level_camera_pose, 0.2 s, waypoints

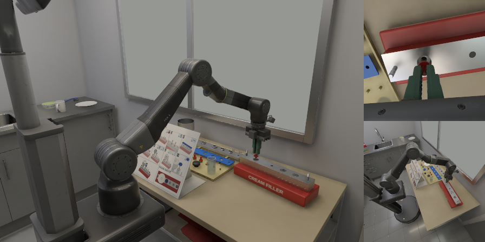R 345 529 1100, 1 100 0, 57 -1 -82, 7. Base. Camera 665, -1 32 95, 100 2 0
R586632525501600500557499418007 B500500500

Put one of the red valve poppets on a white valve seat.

R586634525501600500557499418000
